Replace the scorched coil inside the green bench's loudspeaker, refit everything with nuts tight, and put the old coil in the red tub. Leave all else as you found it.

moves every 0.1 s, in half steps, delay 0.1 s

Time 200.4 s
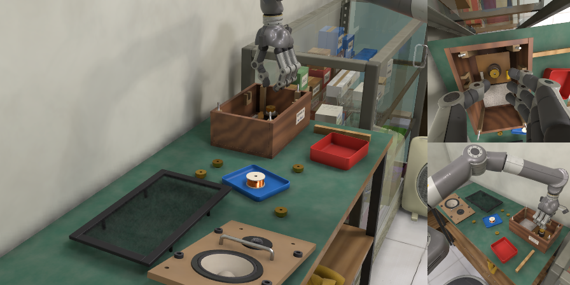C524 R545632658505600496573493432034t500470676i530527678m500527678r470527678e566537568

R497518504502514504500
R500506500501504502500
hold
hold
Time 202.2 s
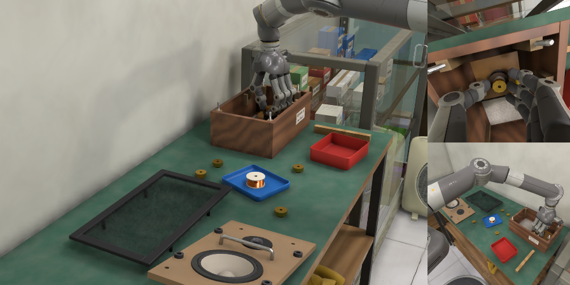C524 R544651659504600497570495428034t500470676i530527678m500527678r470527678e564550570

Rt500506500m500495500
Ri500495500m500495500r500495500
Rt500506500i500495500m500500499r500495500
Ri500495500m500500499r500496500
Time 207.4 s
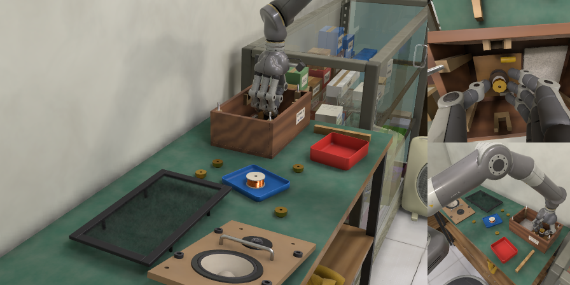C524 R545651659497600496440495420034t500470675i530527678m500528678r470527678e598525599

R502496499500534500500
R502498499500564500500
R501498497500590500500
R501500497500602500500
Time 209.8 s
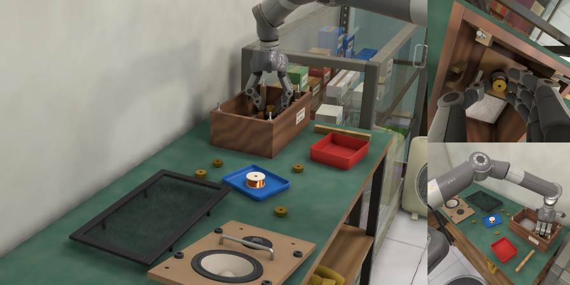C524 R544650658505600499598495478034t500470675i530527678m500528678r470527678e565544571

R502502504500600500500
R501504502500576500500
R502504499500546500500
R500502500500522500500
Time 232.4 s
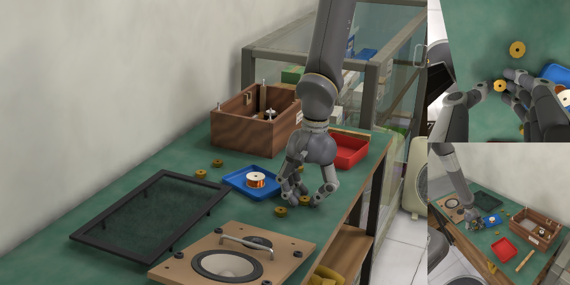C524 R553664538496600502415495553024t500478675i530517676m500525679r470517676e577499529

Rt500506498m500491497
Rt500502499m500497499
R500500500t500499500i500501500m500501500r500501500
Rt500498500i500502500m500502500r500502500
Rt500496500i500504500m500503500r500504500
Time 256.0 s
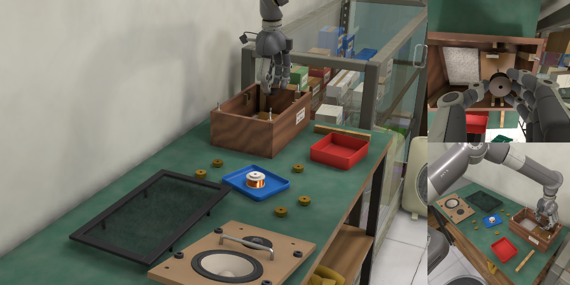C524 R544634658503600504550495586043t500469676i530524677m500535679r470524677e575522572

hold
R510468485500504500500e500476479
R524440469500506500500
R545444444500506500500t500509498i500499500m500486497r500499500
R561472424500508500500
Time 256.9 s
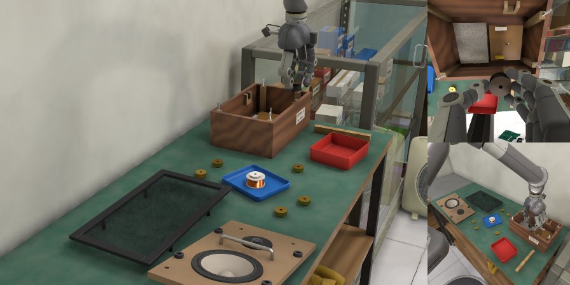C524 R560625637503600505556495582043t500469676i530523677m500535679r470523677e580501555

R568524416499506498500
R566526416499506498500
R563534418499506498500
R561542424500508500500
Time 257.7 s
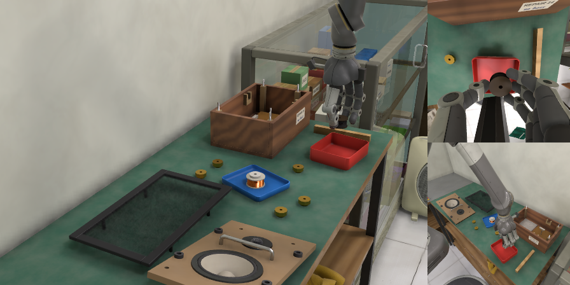C524 R587642604503600504564495576043t500469676i530523677m500535679r470523677e588491547

R503518496
R502506499
hold
hold
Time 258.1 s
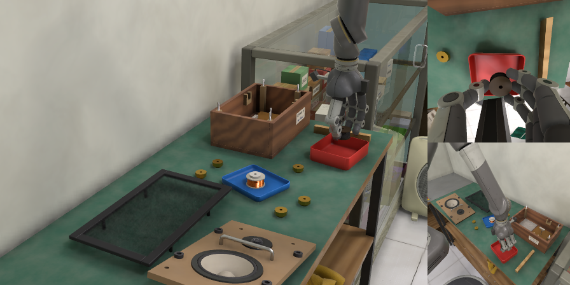C524 R588648602503600504565495576043t500469676i530523677m500535679r470523677e586493550

hold
R500498500
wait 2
R500526500
R498552501500496500500e479534536
R498558501
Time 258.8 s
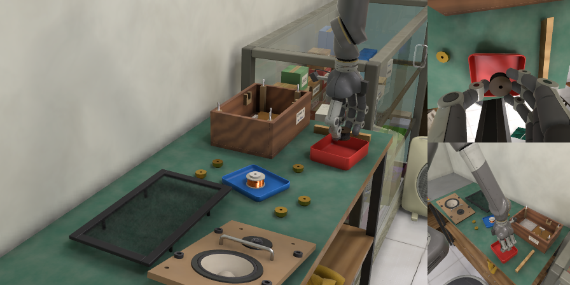C524 R588650602503600504565495576043t500469676i530523677m500535679r470523677e586495552

R499548498500496500500
R501534497
R500520500
R498508501
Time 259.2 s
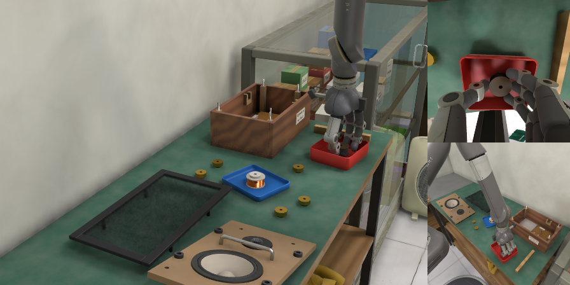C524 R588661602504600504563495578043t500469676i530523677m500535679r470523677e582502560

hold
hold
R502500499t500507498m500489498
Rt500502499m500496499
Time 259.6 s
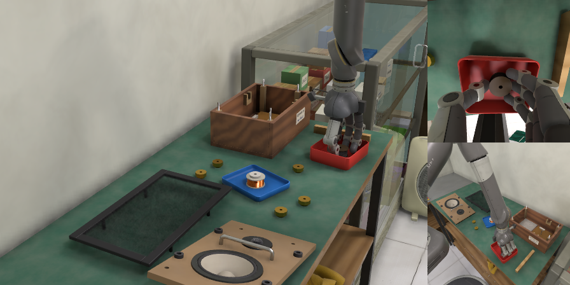C524 R587662602503600504563495578043t500469676i530523677m500535679r470523677e582502561

Rt500499500i500501500m500501500r500501500
Rt500498500i500503500m500502500r500502500
Rt500497500i500504500m500503500r500504500
Rt500496500i500505500m500504500r500505500
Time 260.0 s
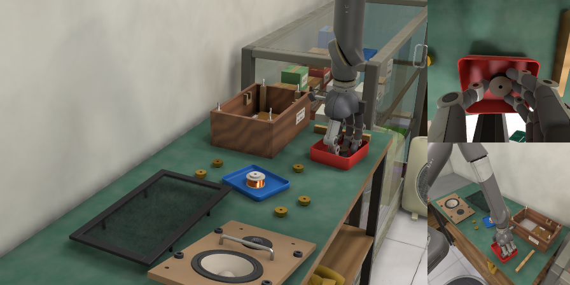C524 R588662602503600504563495578046t500468676i530524677m500537679r470524677e582502561

Rt500492500i500511501m500507500r500512501
Rt500494500i500511501m500503499r500511501
Rm500500499
hold
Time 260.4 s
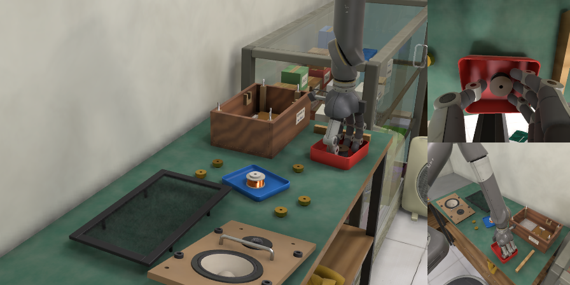C524 R587662602503600504563495578057t500462676i530534678m500542679r470533677e582502561

Rr500502500
Rm500497500
hold
Rm500498500
hold
R500496500t500497500i500503500m500501500r500503500
R499474498
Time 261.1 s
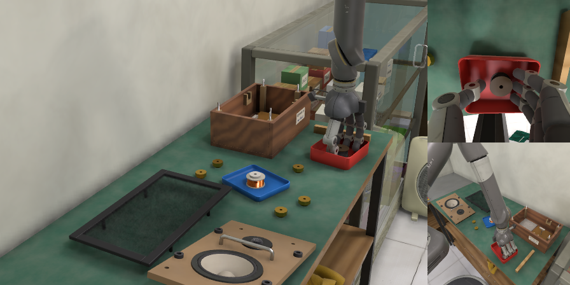C524 R588662602503600504563495578055t500460676i530537678m500539678r470538678e582502561

R496450497
R496436497500502500500t500499500m500501500
R494434494
R472436481500504500500
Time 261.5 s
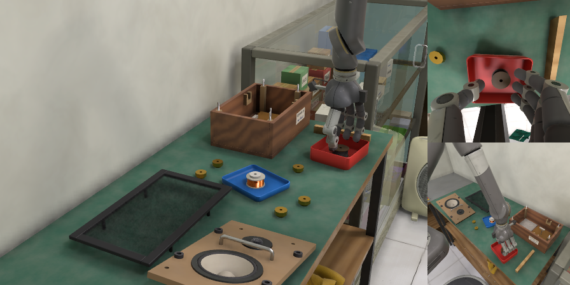C524 R587653602503600504563495577058t500458676i530540678m500539678r470540678e584496553

R446442468500508500500
R427460453499510498500
R417480447499508498500
R413496445500506500500
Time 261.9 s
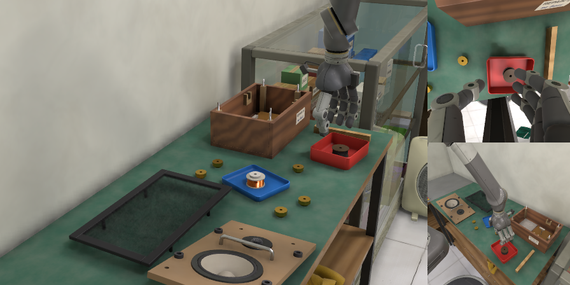C524 R577641595503600504567495574058t500458676i530540678m500540678r470540678e585491537

R411504445500508500500
R413508445500508500500
R414510446500506500500
R414512446500506500500
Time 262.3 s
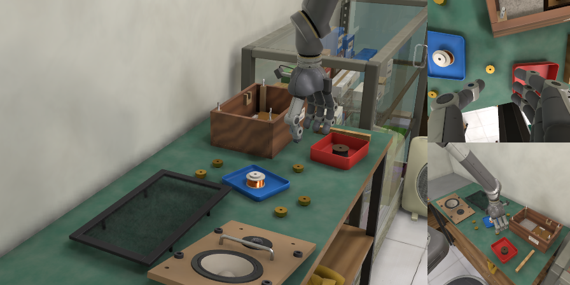C524 R558641583504600504571495570058t500458676i530540678m500540678r470540678e580496522

R413514445498506501500
R413516445499506503500
R418520449501506502500
R427526453500506500500
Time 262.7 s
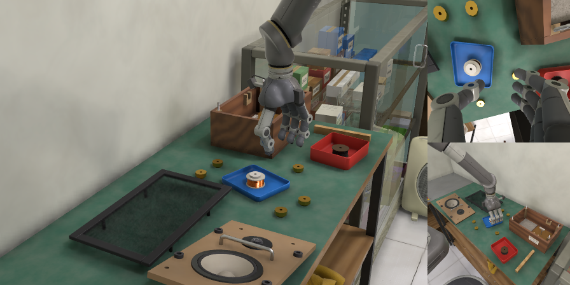C524 R539644571504600503575495566058t500458676i530540678m500540678r470540678e574504512

R438530461498506501500
R459530474
R479526486501502502500
R493514495501502502500
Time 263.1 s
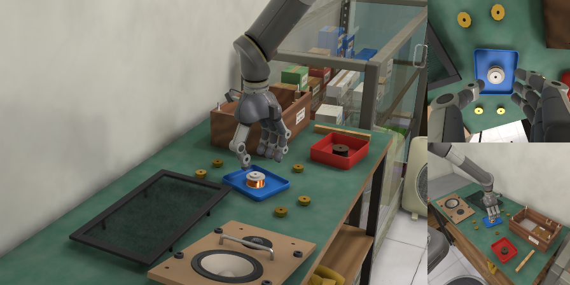C524 R525650563505600503577494563058t500458676i530540678m500540678r470540678e569513506

hold
hold
hold
hold
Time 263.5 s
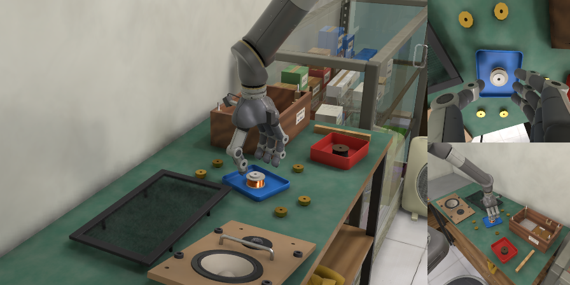C524 R524652562504600503578495563058t500458676i530540678m500540678r470540678e568515505

hold
hold
R500520500
R498538501
R499540503
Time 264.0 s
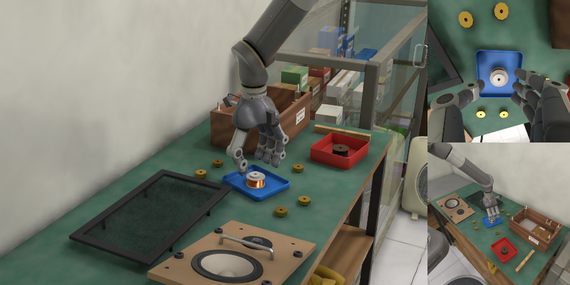C524 R524653562504600503578495563058t500458676i530540678m500540678r470540678e567516506

R501532502
R502526499
R500520500
R500512500
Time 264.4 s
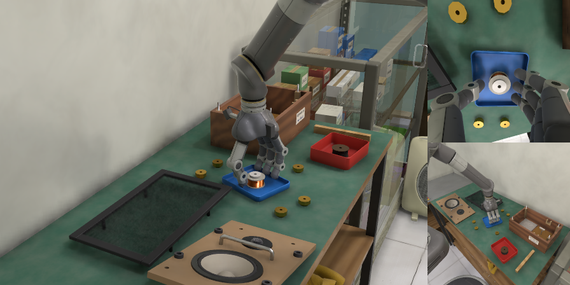C524 R524661562504600503578495563058t500458676i530540678m500540678r470540678e564521507

hold
hold
hold
Rt500504500i500496500m500496500r500496500
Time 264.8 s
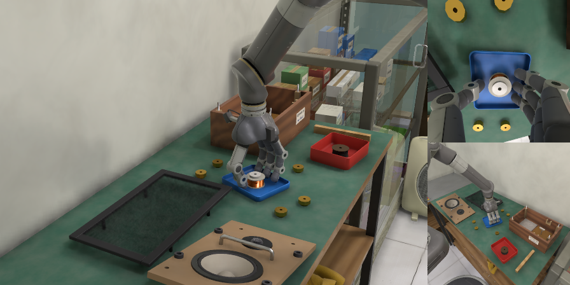C524 R524663562504600503578495563058t500458676i530540678m500540678r470540678e564521507

Rt500512500i500488500m500488500r500489500
Rm500488500r500489500
Rt500503500i500499500m500499500r500498500
Rt500500499m500502499r500504500
Rt500504498i500503500m500499499r500503500
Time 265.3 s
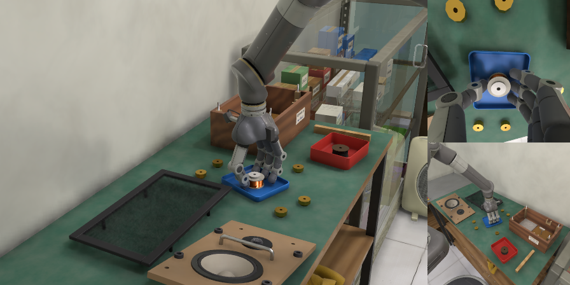C524 R524663562504600503578495563045t500465676i530530678m500533679r470531678e564521507

Rt500507497i500498499m500495498r500499499
Rt500507498m500496499
R500496500t500509498i500495499m500493499r500495499
R500478500t500508499m500492499r500496500
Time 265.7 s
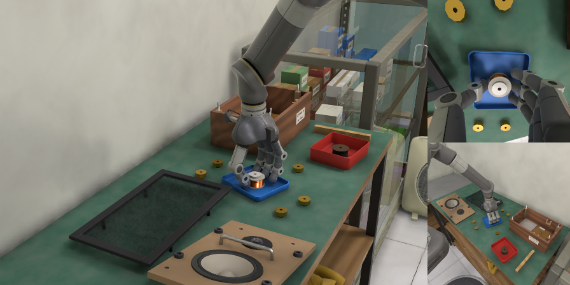C524 R524663562504600503578495563044t500467675i530532677m500535678r470533677e564521507

R500460500i500497500m500491499r500496500
R500456500i500497500m500489498r500497500
R500466500t500507499m500488498
R500480500t500508498i500498500r500498500
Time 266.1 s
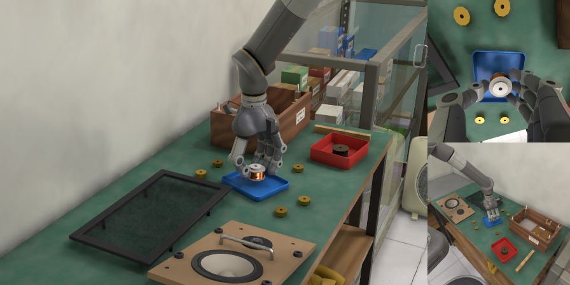C524 R524656562504600503578495563043t500469675i530528677m500536678r470529677e566517506

Ri500498500m500488498r500498500
hold
hold
R501464506500496500500
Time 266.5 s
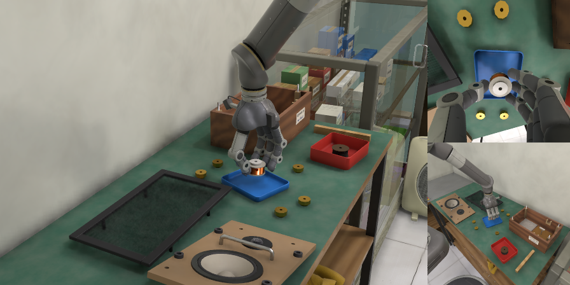C524 R524654562504600503578495563043t500469675i530526677m500535679r470527677e567516506

R502428517500494500500
R507410535500492500500
R512414555500490500500
R516426576499490498500
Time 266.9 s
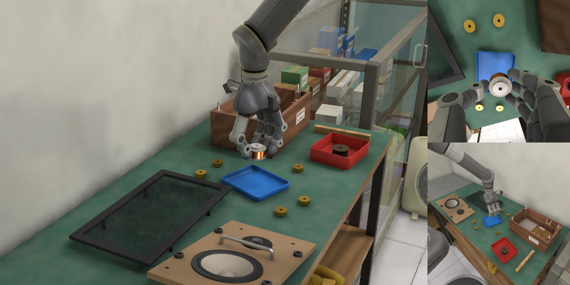C524 R525641566504600504575495566043t500469675i530526677m500535679r470526677e572508507

R519442590499490498500
R519456599500490500500
R520466600500490500500t500509498i500499500m500487497r500499500e499496557
R521476602500492500500
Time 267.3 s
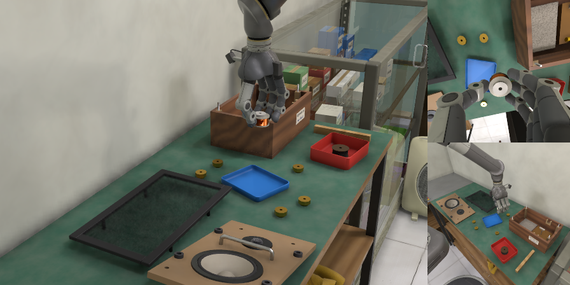C524 R529628585503600504570495572043t500469675i530526677m500535679r470526677e575501518

R522482604500492500500
R523484606500492500500
R523486606500492500500
R520488605500492500500
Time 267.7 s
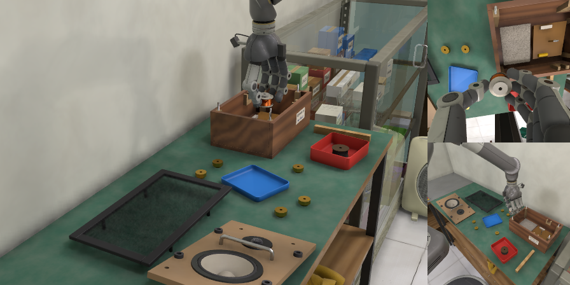C524 R534624607503600503565495576043t500469675i530525677m500535679r470525677e574502533

R523490606502492499500
R523494606503492501500
R522498604501490502500
R522508604501490502500
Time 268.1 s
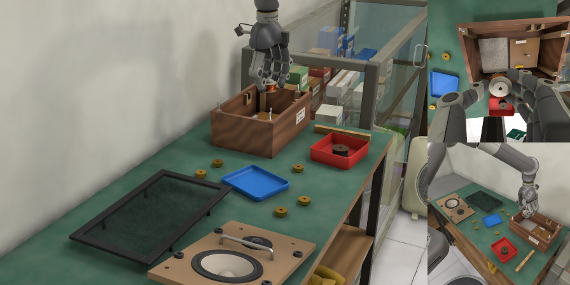C524 R539622631504600504560495580043t500469675i530525677m500535679r470525677e574507549

R521520602501490502500
R517536586500490500500
R513548566500490500500
R508548536503494501500
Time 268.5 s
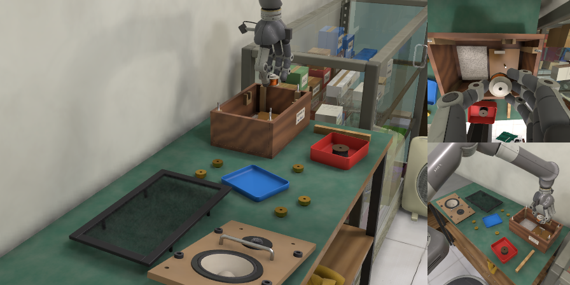C524 R543626653503600503553495585043t500469675i530525677m500535679r470525677e575516567

R503536514504496503500
R500518500
hold
R499500498
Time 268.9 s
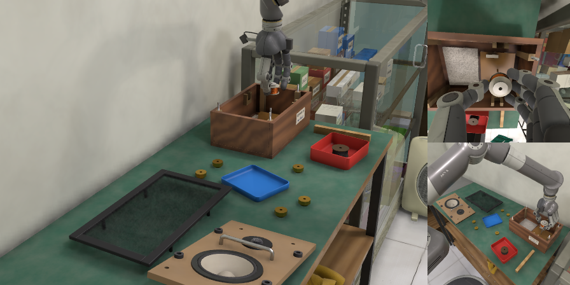C524 R544634658502600504550495586043t500469675i530525677m500535679r470525677e575522572

hold
hold
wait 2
R500526500
R502552499499500498500
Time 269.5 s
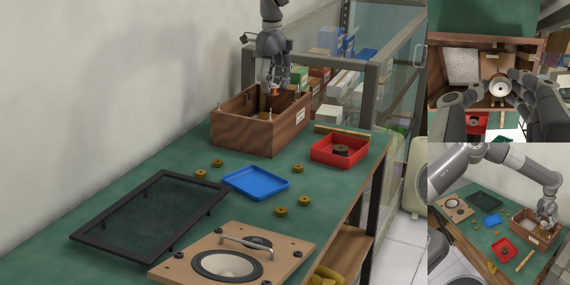C524 R544634658502600505550495586043t500469675i530525677m500535679r470525677e575521572

R502556499
R500540500
R502524499
R500516500
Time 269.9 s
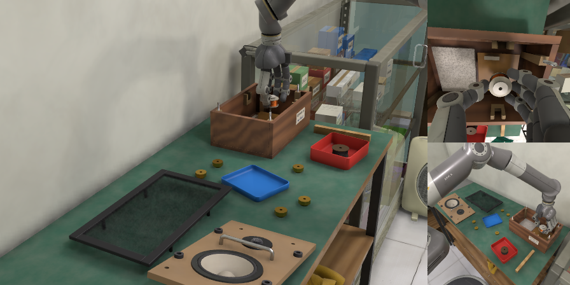C524 R544645658503600504550495586043t500469675i530525677m500535679r470525677e573528574

hold
Rt500508498m500486496
hold
hold
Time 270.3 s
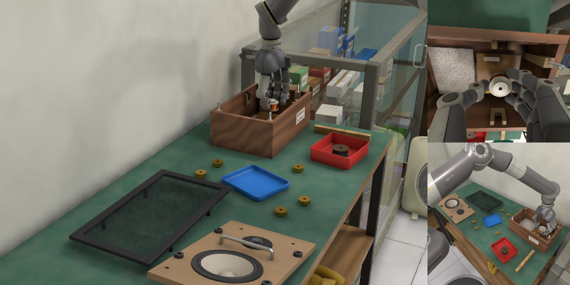C524 R544648658503600504550495586043t500469675i530525677m500535679r470525677e573529575

R500510500
R500520500
R502522499
R502518499
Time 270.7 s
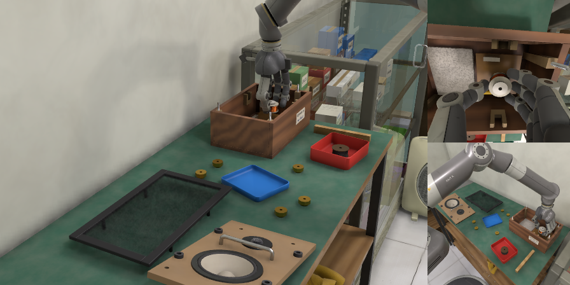C524 R544650658503600504550495586043t500469676i530525677m500535678r470525677e573530575

R502516499
R500512500
R498512501
R500512500
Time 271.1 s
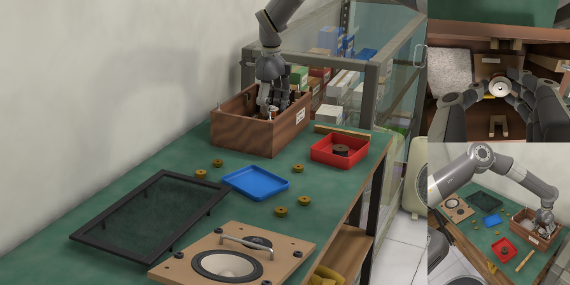C524 R544654658503600504550495586043t500469676i530525677m500535678r470525677e572533576

R501514497
R501514497
R500508500
hold
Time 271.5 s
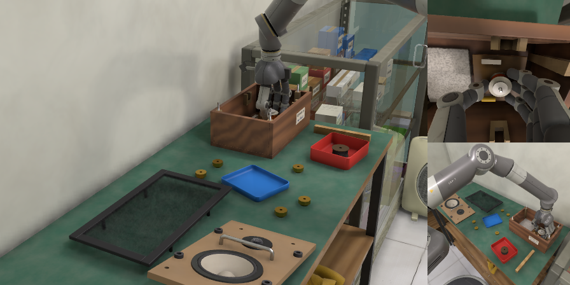C524 R544657657503600504550495586043t500469676i530525677m500535678r470525677e572534577

hold
hold
R500500500t500504499m500493499
Rt500499500m500499500
Rt500499500i500502500m500502500r500502500
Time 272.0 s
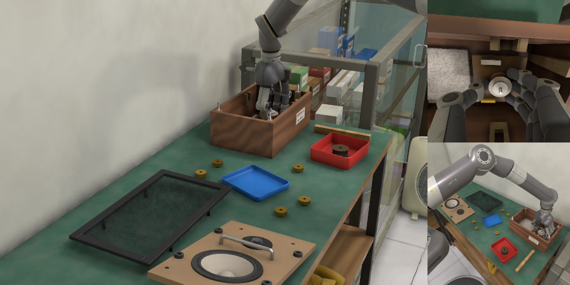C524 R544657658503600504550495586043t500469676i530525677m500535678r470525677e572535577

Rt500498500i500503500m500503500r500503500
Rt500497500i500505500m500504500r500505500
Rt500491500i500511501m500507500r500510501
Rt500491500i500512501r500511501
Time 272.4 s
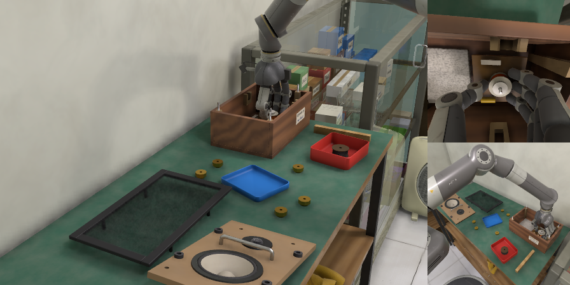C524 R544657658503600504550495586050t500466676i530528677m500538679r470529677e572535577

Ri500510501m500502500r500510501
Rm500499499
Ri500503500
hold
